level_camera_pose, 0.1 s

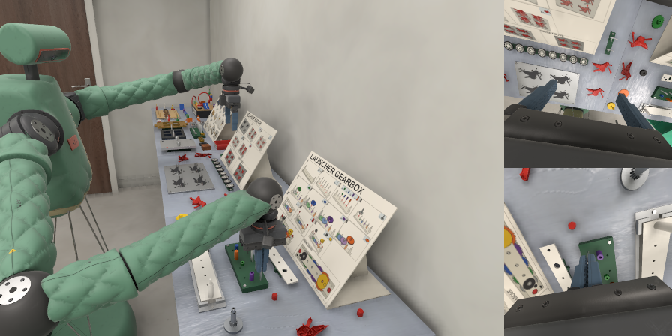R 41 553 693, 0 100 0, -95 0 -30, 3. L -74 313 1263, 0 100 0, 28 0 -96, 110. Base. Camera 613, 1 37 93, 100 -3 0
R510638423500600500405500470003 L481578566500600500528500404110 B500500500

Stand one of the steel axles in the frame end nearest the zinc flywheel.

R510637423500600500405500470000
